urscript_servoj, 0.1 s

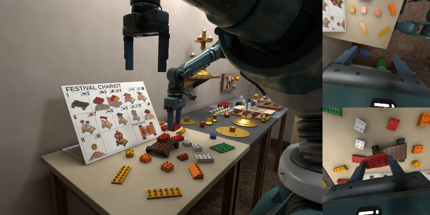R joints 95 21 -117 97 -87 65 -115, 436 -64 104, 0 1 -100, -17 99 1, 62. L joints 118 63 -92 128 -66 100 -24, 324 233 345, 0 0 -100, -100 1 0, 103. Torso joints 426. Base. Camera -24 586 346, 62 -76 -21, -77 -64 3
servoj([1.6604, 0.3619, -2.0348, 1.6905, -1.5267, 1.1275, -2.0121]) # right
rq_move(111) # right
servoj([2.0529, 1.1001, -1.6073, 2.2352, -1.1565, 1.7394, -0.4128]) # left
rq_move(16) # left
set_torso([0.426])
set_base([0.000, 0.000, 0.0000])

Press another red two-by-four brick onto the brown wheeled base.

servoj([1.6284, 0.3131, -2.0341, 1.6487, -1.5411, 1.1187, -2.0434]) # right
rq_move(134) # right
servoj([2.0526, 1.0990, -1.6067, 2.2362, -1.1555, 1.7388, -0.4105]) # left
set_base([0.000, 0.000, 0.0001])
